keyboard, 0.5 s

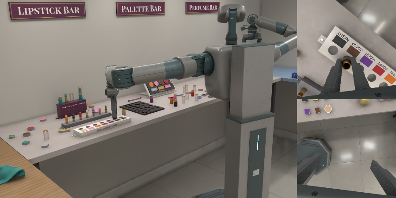R 734 314 2262, 0 100 0, 89 0 45, 128. L -221 566 1764, 0 100 0, -5 0 -100, 23. Base. Camera 622, -1 26 97, 100 3 0

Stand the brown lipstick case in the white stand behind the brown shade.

L> f5 s1 x23
